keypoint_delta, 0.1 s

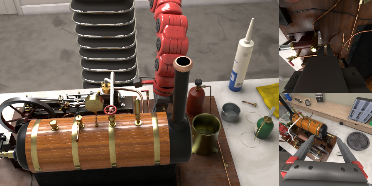R -461 467 644, 48 62 -62, -85 16 -50, 80. L 24 843 685, -20 98 -9, 6 -8 -100, 9. Camera 1782, -2 72 70, 100 3 0

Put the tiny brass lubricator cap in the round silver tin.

R500500500 L503485501500501505501500496
